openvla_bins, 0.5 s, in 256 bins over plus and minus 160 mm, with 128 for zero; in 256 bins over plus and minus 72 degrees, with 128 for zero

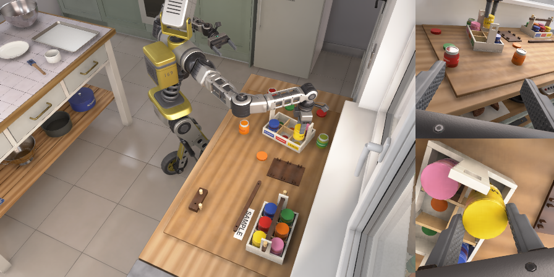R 432 -54 1637, 4 68 73, -1 73 -68, 50. L 110 -486 1962, 53 71 -45, -84 42 -33, 90. Base. Camera 1328, -4 -67 -74

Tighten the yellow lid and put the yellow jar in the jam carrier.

129 153 156 128 128 128 92 128 128 128 128 128 128 209 128 128 128
